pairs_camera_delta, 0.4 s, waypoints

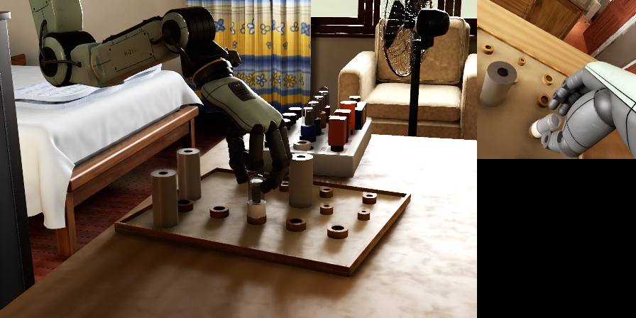R 29 29 1135, 1 96 29, 77 17 -62, 37, tips 20 28 148, 31 84 150, 8 85 150, -13 48 79. Camera 433, -2 -96 -28

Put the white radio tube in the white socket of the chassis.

position x=+0 y=+16 z=+4 rotation rx=-0.6 ry=+0.1 rz=-0.4 grip=-12 thumb thumb_x=+0 thumb_y=+6 thumb_z=+0 index index_x=+0 index_y=-6 index_z=+0 middle middle_x=+0 middle_y=-8 middle_z=+0 ring ring_x=+0 ring_y=+0 ring_z=+0
